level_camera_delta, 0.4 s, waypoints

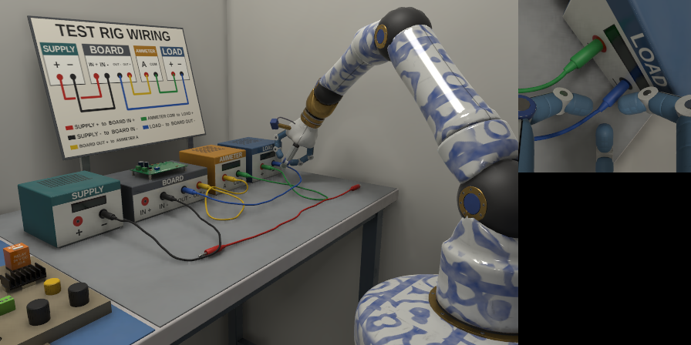R 71 275 1193, -41 83 37, 28 -27 92, 28, tips 0 -21 132, 20 11 133, -19 11 133. Base. Camera 323, 0 25 97, 100 0 0

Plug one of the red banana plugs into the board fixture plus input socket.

R569481435501554500498t500500500i499499500m500500500
